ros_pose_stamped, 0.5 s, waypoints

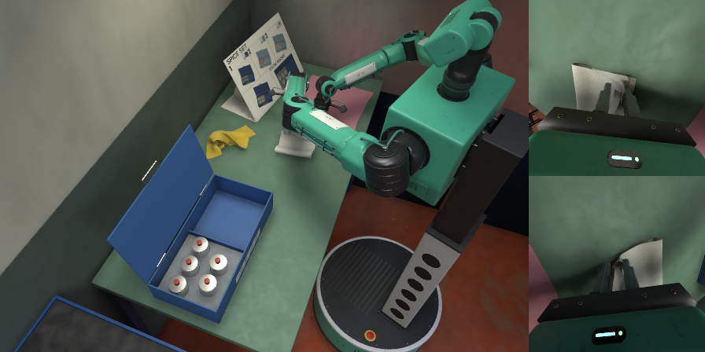R 513 -94 875, -15 44 -89, -30 83 46, 22. L 615 -45 876, -18 44 -88, 30 -83 -47, 22. Base. Camera -140 946 2135, 41 -46 -78, -75 -66 -1
right_pose: {position: {x: 0.5128, y: -0.0938, z: 0.8755}, orientation: {x: 0.164, y: -0.957, z: -0.237, w: 0.036}}
right_gripper: {position: 0.0215}
left_pose: {position: {x: 0.6155, y: -0.0448, z: 0.8761}, orientation: {x: -0.955, y: -0.171, z: 0.050, w: 0.238}}
left_gripper: {position: 0.0215}
base: {forward: 0.0000, left: 0.0000, turn_left: 0.000}

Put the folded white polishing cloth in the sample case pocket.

right_pose: {position: {x: 0.5273, y: -0.1348, z: 0.8791}, orientation: {x: 0.169, y: -0.984, z: -0.056, w: 0.004}}
left_pose: {position: {x: 0.6289, y: -0.0851, z: 0.8789}, orientation: {x: -0.983, y: -0.172, z: 0.017, w: 0.056}}
